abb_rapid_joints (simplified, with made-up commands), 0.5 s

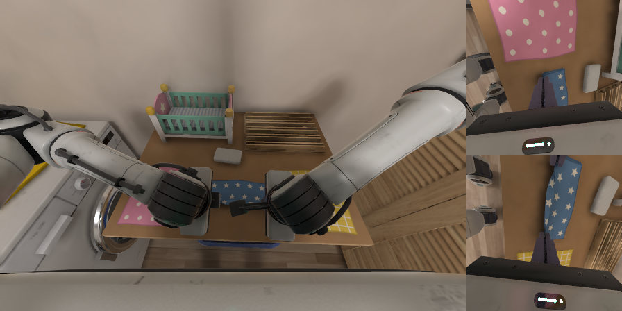R joints 104 21 -118 141 -118 78 38, 314 -95 18, 35 -2 -94, 93 -6 35, 3. L joints 81 26 -99 138 55 -95 20, 324 71 19, 36 -2 -93, 93 -5 36, 3. Torso joints 391. Base. Head 0 52. Camera 145 0 465, 62 0 -79, 0 -100 0
T_ROB_R: MoveAbsJ [103.5,21.3,-118.2,141.4,-118.1,77.7,38.2], v10, fine, tool0;
T_ROB_R: g_MoveTo 2.5;
T_ROB_L: MoveAbsJ [80.7,25.5,-98.9,138.2,55.0,-95.4,20.2], v10, fine, tool0;
T_ROB_L: g_MoveTo 3.1;
Set_torso [390.6];
Set_base [0.0,0.0,0.0];
Set_head [0.0,52.0];

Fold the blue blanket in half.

T_ROB_R: MoveAbsJ [102.3,19.6,-118.8,143.0,-120.5,79.7,41.9], v20, fine, tool0;
T_ROB_R: g_MoveTo 0.0;
T_ROB_L: MoveAbsJ [79.8,24.6,-100.3,139.8,52.7,-96.8,22.7], v20, fine, tool0;
T_ROB_L: g_MoveTo 0.0;
